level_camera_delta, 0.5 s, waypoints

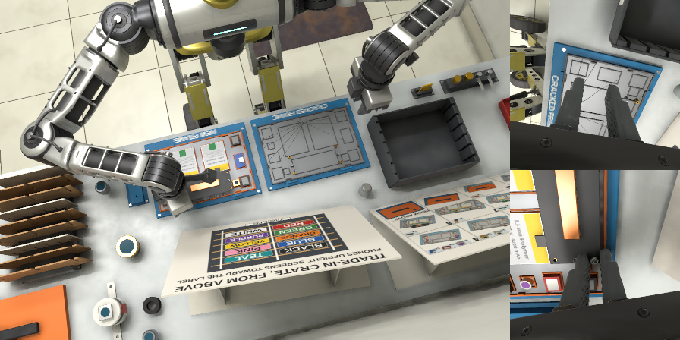R -196 966 223, -1 100 -1, 43 0 -90, 13. L 225 878 426, 0 100 0, 24 0 -97, 25. Base. Camera 989, -2 96 29, 100 2 0

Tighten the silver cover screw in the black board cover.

R500500500500378501500 L500500500500500500500 B500500500
